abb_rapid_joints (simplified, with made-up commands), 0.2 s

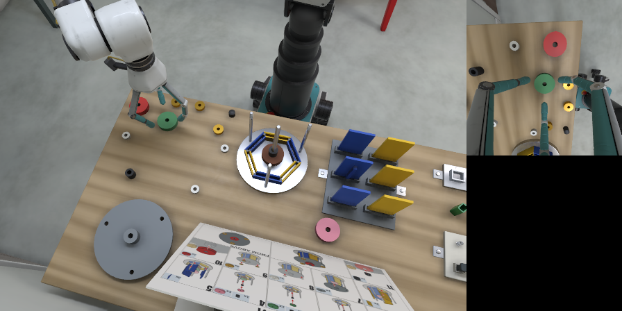R joints 118 63 -124 113 -86 74 73, 446 -264 44, -1 0 -100, -90 44 1, 70, tips 0 -41 199, 36 21 200, -35 21 200. Torso joints 290. Camera 782 75 738, -37 -17 -91, -35 94 -3
MoveAbsJ [117.8,62.7,-124.5,113.4,-85.9,73.5,72.9], v10, fine, tool0;
g_MoveTo 69.6;
Set_thumb [0.0,-41.5,199.3];
Set_index [35.5,20.6,199.6];
Set_middle [-35.4,20.9,199.8];
Set_torso [289.7];

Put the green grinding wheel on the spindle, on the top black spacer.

MoveAbsJ [116.6,62.3,-124.8,113.0,-86.7,72.4,73.1], v30, fine, tool0;
g_MoveTo 60.3;
Set_thumb [0.0,-36.5,199.3];
Set_index [31.5,17.6,199.7];
Set_middle [-31.4,17.9,199.8];
